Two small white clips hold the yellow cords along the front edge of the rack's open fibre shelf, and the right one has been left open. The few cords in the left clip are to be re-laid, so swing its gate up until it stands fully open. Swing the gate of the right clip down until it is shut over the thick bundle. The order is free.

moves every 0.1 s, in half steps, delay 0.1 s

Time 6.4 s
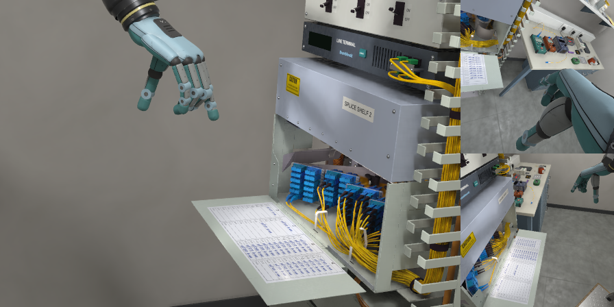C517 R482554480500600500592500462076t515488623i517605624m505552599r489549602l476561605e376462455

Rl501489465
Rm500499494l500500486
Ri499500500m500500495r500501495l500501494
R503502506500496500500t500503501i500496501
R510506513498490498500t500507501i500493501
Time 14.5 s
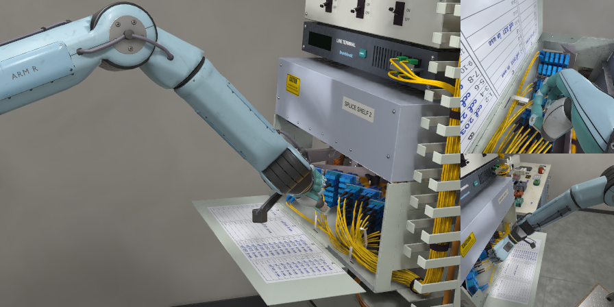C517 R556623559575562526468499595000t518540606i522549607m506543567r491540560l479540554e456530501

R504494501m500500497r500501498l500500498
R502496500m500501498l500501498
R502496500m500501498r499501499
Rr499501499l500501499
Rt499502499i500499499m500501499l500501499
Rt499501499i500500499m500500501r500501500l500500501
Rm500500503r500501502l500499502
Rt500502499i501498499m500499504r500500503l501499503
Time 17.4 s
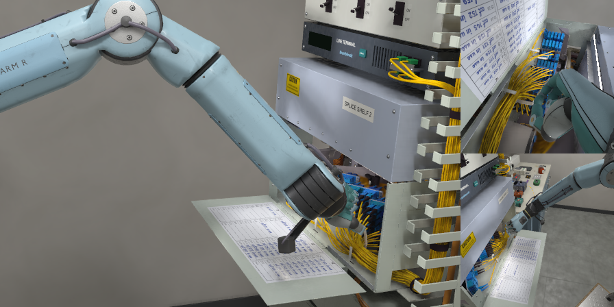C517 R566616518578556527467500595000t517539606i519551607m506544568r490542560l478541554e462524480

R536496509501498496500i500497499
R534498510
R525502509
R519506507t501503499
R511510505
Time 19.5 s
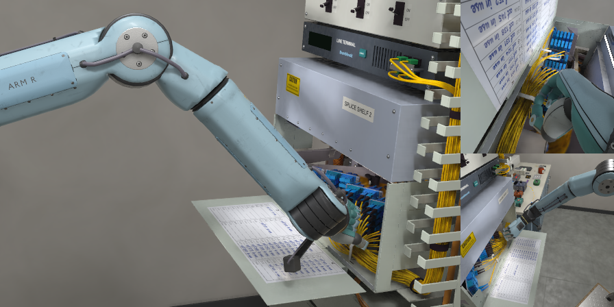C517 R568625521579554528466500594000t517539606i520551606m507544567r490541560l478540554e466533481

Rt500501499
R496500499
R496488499e495492507
R487474496498500502500
R473458492499500504500
R458450486497500506500t501500500i500501500m500500501r500500501l501500501
R445450481497500508500t500495501i499507501m500499503r500500502l501500502
R441454482497500508500t500490502i498514501m500499504r500499505l500500502
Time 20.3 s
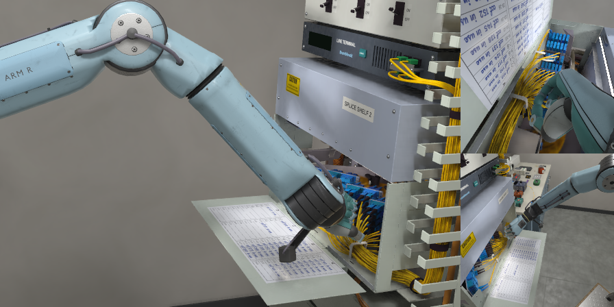C517 R564619519578557527466500594000t517539606i519552607m507544568r490541561l479540555e462524481

R445460483t500489501i498514501m500499504r500499505
R460470487499498504500m500500503r500499503l500500502
R477482491m500501503r500500502
Rl500500502
hold
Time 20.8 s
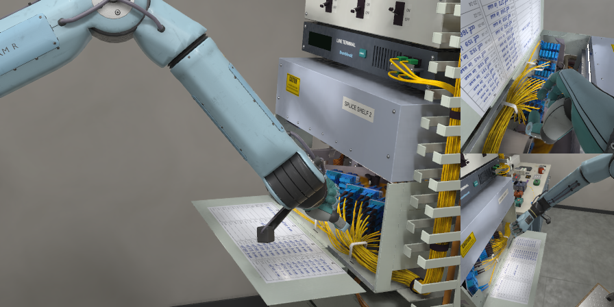C517 R555613517575560527466500594014t518527607i517567608m507544574r490540566l479540558e457515481

hold
Rt500501500i500499500l500499501
hold
hold
hold
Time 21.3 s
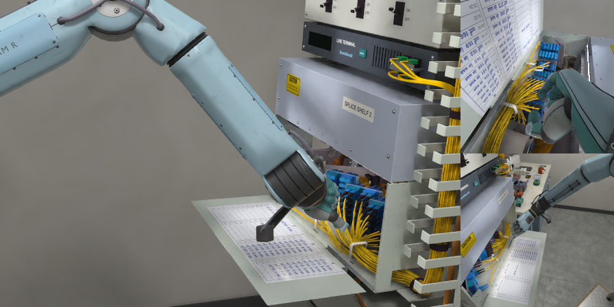C517 R555613517575560527466500594013t518528607i517567608m507544574r490540566l478539559e457515481

Rl501500500
hold
hold
hold
hold
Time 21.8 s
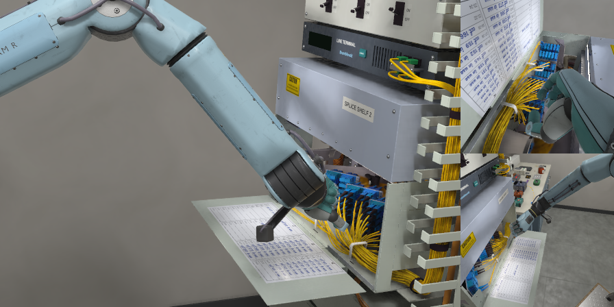C517 R555613517575560527466500594013t518528607i517566608m507544574r490540566l478539560e457515481

done
